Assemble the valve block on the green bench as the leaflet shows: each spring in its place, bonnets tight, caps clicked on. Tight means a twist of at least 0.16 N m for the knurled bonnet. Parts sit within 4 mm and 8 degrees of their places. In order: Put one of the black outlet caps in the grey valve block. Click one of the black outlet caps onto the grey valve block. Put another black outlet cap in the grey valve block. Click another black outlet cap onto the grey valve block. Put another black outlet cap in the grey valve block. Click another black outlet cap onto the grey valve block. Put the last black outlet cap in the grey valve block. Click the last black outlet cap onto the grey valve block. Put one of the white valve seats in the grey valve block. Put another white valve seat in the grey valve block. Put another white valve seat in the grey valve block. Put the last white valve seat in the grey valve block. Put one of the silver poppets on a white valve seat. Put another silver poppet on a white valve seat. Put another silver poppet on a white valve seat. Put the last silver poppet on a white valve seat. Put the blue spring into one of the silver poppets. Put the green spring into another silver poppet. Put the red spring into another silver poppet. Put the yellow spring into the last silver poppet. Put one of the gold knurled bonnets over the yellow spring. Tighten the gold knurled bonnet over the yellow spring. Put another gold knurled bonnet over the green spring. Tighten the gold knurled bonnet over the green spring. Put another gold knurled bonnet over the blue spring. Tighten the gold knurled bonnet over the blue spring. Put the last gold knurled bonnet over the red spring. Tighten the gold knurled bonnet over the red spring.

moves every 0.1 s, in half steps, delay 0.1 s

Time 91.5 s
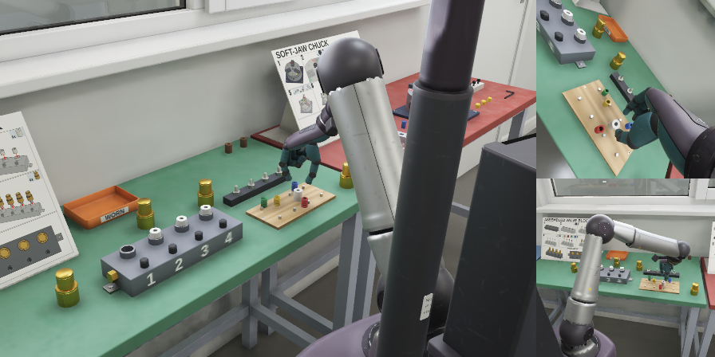C526 R523644542500600500405500531019t515523624i516570625m506544574r490540566l478539559e533558458

R502532500
R502536500
R502536500
R502528498
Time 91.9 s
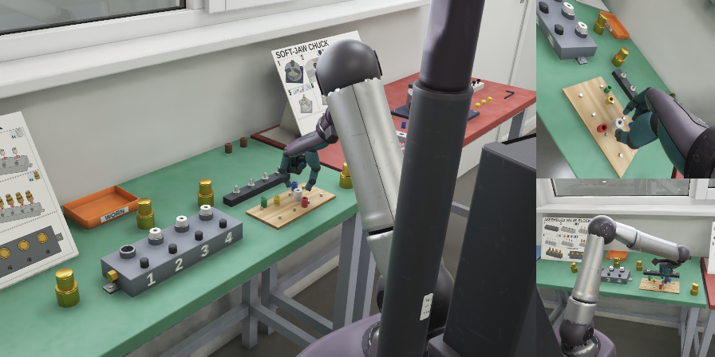C526 R523650542500600499405500531019t515523624i516570625m506544574r490540566l478539559e533559460

R500516498
hold
hold
hold
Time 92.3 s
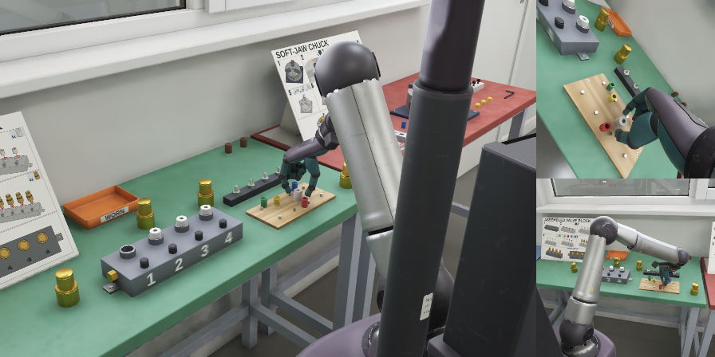C526 R523653542500600500405500531019t515523624i516570625m506544574r490540566l478539559e533560461

Rt500504500i500497500
hold
Rt500504500
Rt500504500i500497500
hold
